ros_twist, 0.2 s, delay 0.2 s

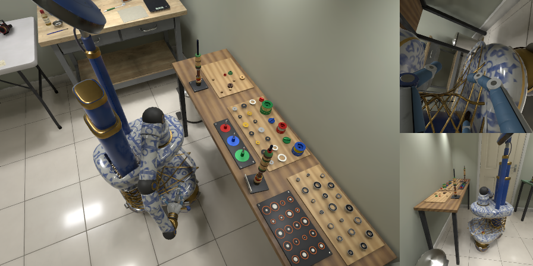R 3 -225 348, 71 69 -17, -24 2 -97, 106, tips 0 -60 147, 9 5 147, -97 57 127. Base. Camera -250 -774 1760, 37 46 -81, 77 -63 -1

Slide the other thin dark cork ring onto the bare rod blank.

twist: {linear: {x: -0.008, y: 0.084, z: -0.029}, angular: {x: 0.01, y: 0.03, z: -0.05}}
gripper: {position: 0.106}
thumb: {thumb_x: 0.000, thumb_y: 0.000, thumb_z: 0.000}
index: {index_x: 0.000, index_y: 0.000, index_z: 0.000}
middle: {middle_x: 0.000, middle_y: 0.000, middle_z: 0.000}
cmd_vel: {linear: {x: 0.000, y: 0.000}, angular: {z: 0.00}}
